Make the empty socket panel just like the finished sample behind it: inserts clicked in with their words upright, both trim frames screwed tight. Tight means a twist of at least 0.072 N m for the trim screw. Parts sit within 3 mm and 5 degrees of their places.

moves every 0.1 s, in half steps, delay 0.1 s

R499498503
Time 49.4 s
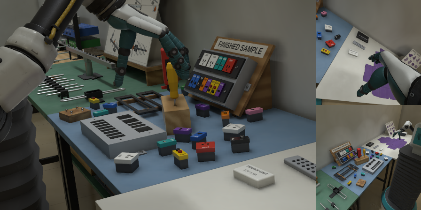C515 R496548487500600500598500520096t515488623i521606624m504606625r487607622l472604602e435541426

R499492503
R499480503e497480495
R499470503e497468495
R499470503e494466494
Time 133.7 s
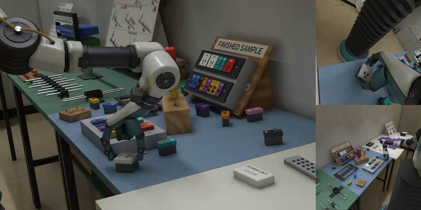C515 R474605546500600500407500537056t515511624i524583626m506583625r490540566l479539559e423533534

hold
hold
Rt500512500i500489500m500488500
hold
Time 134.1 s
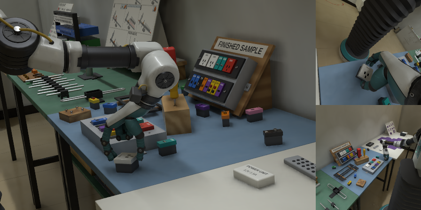C515 R474605546500600500407500537051t515514624i524580626m506580625r490540566l479539559e423533533

Rt500501500i500499500m500499500
Rt500505499i500500499m500500499r500500499l500500499
Rt501512498i499496499m500496498r500500497l500500497
Rt501518497i499491499m500491498l501500497
R497486502i499491499r500500497
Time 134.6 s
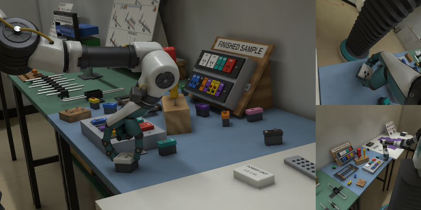C515 R474605546500600500407500537041t515520624i524576626m507576625r490540564l479539557e423533533

R498466501t501516497i499490498m499490498r500500497l501501498
R499440505500506500500l501501498
R498414515500518500500t501517497r500500497l500500498
R495418538500536500500m500492498l500500498
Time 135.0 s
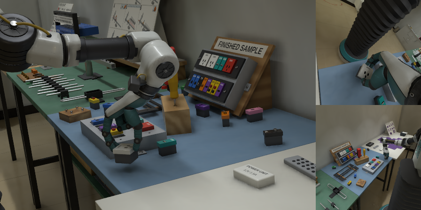C515 R474595547500600500409500542040t515519624i523574625m506574625r490540561l479540555e423528525

R494442560500556500500i500492499r500501497l500500498
R494470576501570502500
R498486581501578502500t501518496r500501498l500501498
R499494583502578499500
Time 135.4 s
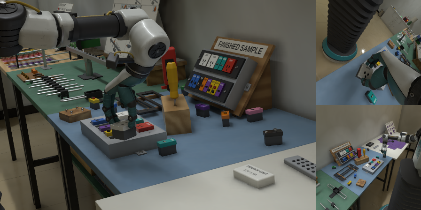C515 R473588560500600499435501576040t515520624i524575625m506575625r490541558l479540552e422519515

R497498584502580499500r499501498
R498498581502580499500
R496498579502578499500
R498498578502576499500
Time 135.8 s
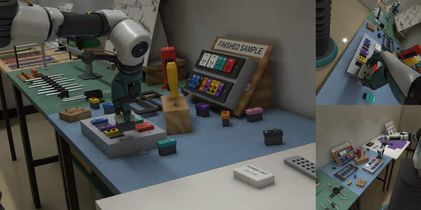C515 R473588574499600499478501598040t515520624i524575626m506575625r490542556l478541551e420515510

R497498576502570499500
R497498576501570497500
R497496576501570497500
R499496575501570497500
